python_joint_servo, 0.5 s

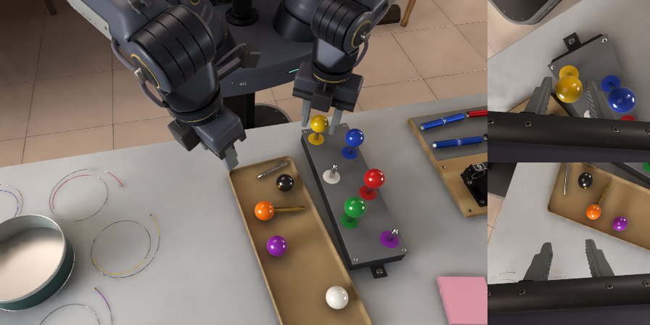R joints 35 37 56 78 -36 88 -90, 498 -245 180, -9 21 -97, 93 37 -1, 45. L joints -5 50 43 95 -51 70 -155, 428 -18 81, 0 0 -100, 69 73 0, 45. Torso joints 428. Camera 870 -350 664, -56 22 -80, 37 93 0
right.servo_j([0.619, 0.648, 0.976, 1.361, -0.635, 1.538, -1.575])
right.gripper.move(0.045)
left.servo_j([-0.084, 0.874, 0.744, 1.658, -0.882, 1.228, -2.705])
left.gripper.move(0.045)
torso.move(0.428)

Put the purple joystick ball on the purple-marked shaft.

right.servo_j([0.553, 0.740, 0.954, 1.295, -0.704, 1.532, -1.549])
left.servo_j([-0.096, 0.821, 0.752, 1.635, -0.829, 1.272, -2.632])
